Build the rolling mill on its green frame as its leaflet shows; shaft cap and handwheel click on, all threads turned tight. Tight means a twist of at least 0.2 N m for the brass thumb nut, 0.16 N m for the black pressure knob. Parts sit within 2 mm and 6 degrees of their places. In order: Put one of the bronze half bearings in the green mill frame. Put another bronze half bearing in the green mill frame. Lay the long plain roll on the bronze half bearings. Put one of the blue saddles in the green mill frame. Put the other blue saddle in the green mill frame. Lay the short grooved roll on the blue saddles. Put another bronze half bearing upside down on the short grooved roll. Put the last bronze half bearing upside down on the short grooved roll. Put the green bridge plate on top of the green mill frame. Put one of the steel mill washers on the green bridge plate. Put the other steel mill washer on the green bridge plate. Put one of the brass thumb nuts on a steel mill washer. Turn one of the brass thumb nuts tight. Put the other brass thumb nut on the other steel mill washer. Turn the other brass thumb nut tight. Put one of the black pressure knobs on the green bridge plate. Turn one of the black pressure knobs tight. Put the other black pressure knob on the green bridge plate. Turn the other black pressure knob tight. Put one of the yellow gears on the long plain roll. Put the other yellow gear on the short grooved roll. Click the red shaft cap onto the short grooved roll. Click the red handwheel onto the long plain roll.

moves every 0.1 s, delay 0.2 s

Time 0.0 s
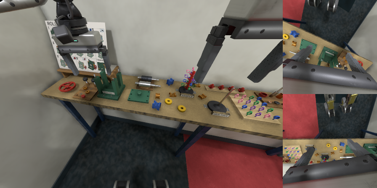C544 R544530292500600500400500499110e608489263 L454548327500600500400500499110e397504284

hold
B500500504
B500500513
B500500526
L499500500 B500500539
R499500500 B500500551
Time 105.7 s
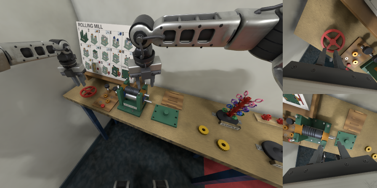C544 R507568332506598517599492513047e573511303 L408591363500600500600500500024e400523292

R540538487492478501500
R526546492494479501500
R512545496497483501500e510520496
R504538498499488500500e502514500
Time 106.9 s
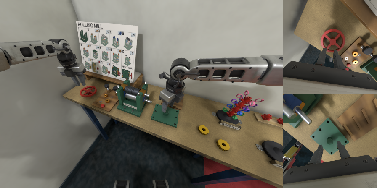C544 R532596324500600500578500562047e596528294 L408590363500600500600500500024e400523292

hold
R500509500
R500519500
R500525500
R500525500500499500500
R500519500
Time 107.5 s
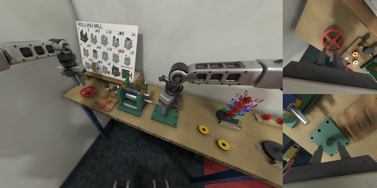C544 R532601324500600500578500562047e596530295 L408590363500600500600500500024e400523292

R500512500
hold
R500502500500500500467
hold
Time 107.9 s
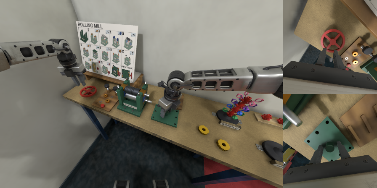C544 R532609324500600500578500563047e595534295 L408590363500600500600500500024e400523292

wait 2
R499498500
R499488500
R499473500
R499451501501501500500
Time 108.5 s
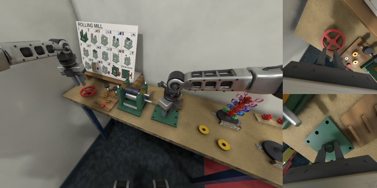C544 R532609324500600500578500563026e595534295 L408590363500600500600500500024e400523292

R499433501e504468496
R500428501e503466495
R499430501e501469495
R494435503500501501500e495472498
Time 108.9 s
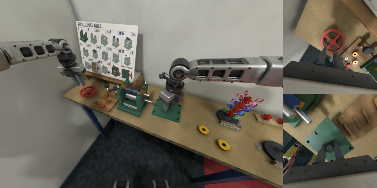C544 R532593323500600500578500562026e596526294 L408590363500600500600500500024e400523292

R486439507e486472503
R472453513501501500500e472478512
R459470518e459484518
R449488523500501500500e449492521
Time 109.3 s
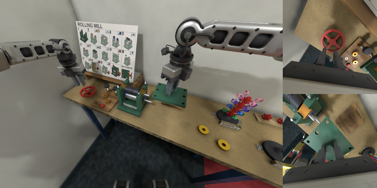C544 R529566325500600499579501561026e594515294 L408590363500600500600500500024e400523292

R444498527e443498520
R444503526e440503517
R447503524501501500500e441504511
R456502521e449504505
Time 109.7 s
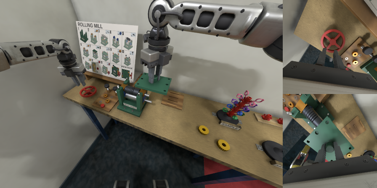C544 R509561334500600499580500560026e573511302 L408591363500600500600500500024e400523292

R466501516e458505502
R480502510e474504500
R490503505e488502499
R498501502e498500499
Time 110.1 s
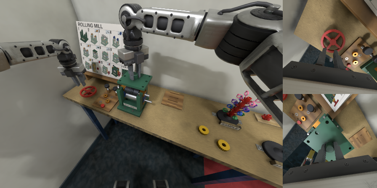C544 R490563343500600499580500560026e551514305 L408591363500600500600500500024e400523292

R500498501e500499499
Re499500500
hold
R500496499
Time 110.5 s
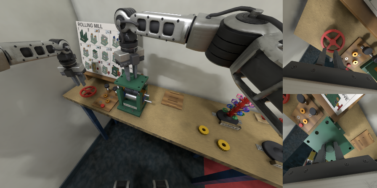C544 R487565345500600500580500560026e548515305 L408591363500600500600500500024e400523292

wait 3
R500495499
R500494498
hold
hold
